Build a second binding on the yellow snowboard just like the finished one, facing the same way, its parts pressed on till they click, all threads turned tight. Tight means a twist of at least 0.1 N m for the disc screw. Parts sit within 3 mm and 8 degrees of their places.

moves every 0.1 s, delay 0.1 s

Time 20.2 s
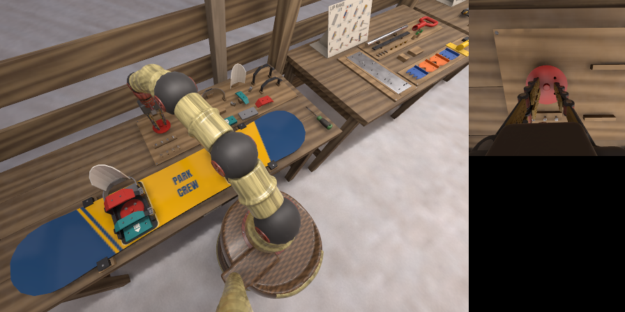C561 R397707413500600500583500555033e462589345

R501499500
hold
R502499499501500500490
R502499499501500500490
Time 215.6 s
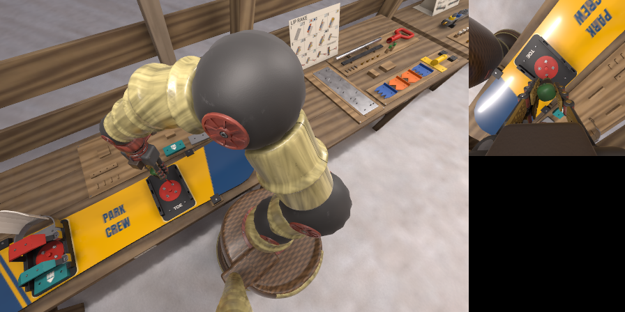C561 R427666323500600500401500515032e504534287

R508498500500451500500
R505502500500470500500
R501505500500493500500
R498504500500520500500
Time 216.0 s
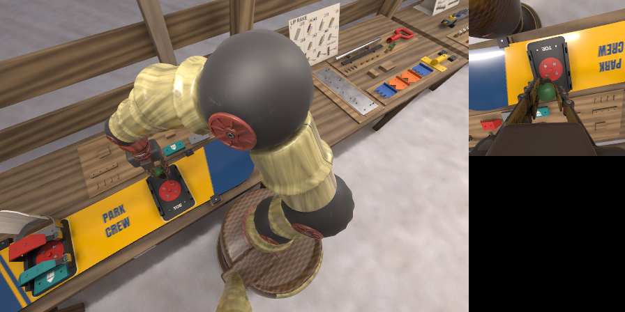C561 R429666323500600500408500461032e505534287

R496503499500541501500
R496503500500551501500
R496504501500550501500
R498504501501532501500
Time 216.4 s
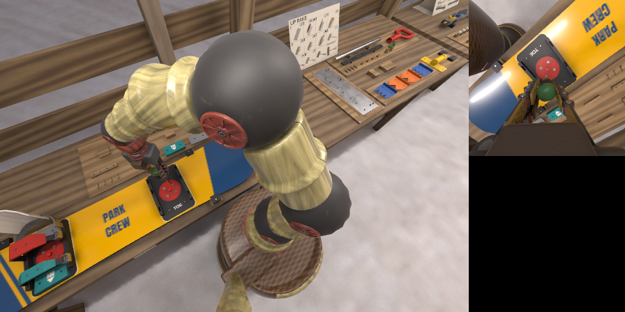C561 R426666323500600499402501518032e503534288

R501504501501512501500
hold
hold
R502500499
